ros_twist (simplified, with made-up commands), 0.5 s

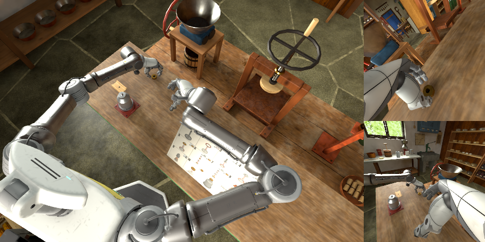R 564 -49 342, -21 45 -87, 90 43 0, 85, tips 10 0 134, 26 102 136, 7 101 135, -11 44 71. L 817 214 32, 0 0 -100, -75 67 0, 43, tips 14 -21 134, 26 -80 135, 7 -80 135, -11 -44 71. Base. Camera 155 -298 1155, 37 18 -91, 44 -90 0

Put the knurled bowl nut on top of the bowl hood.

right_twist: {linear: {x: 0.000, y: 0.000, z: 0.000}, angular: {x: 0.00, y: 0.00, z: 0.00}}
right_gripper: {position: 0.086}
right_thumb: {thumb_x: 0.000, thumb_y: 0.000, thumb_z: 0.000}
right_index: {index_x: 0.000, index_y: 0.000, index_z: 0.000}
right_middle: {middle_x: 0.000, middle_y: 0.000, middle_z: 0.000}
right_ring: {ring_x: 0.000, ring_y: 0.000, ring_z: 0.000}
left_twist: {linear: {x: 0.000, y: 0.002, z: -0.026}, angular: {x: 0.00, y: 0.00, z: 0.00}}
left_gripper: {position: 0.031}
left_thumb: {thumb_x: 0.003, thumb_y: -0.013, thumb_z: 0.000}
left_index: {index_x: 0.000, index_y: 0.015, index_z: -0.001}
left_middle: {middle_x: 0.000, middle_y: 0.015, middle_z: 0.000}
left_ring: {ring_x: 0.000, ring_y: 0.000, ring_z: 0.000}
cmd_vel: {linear: {x: 0.000, y: 0.000}, angular: {z: 0.000}}
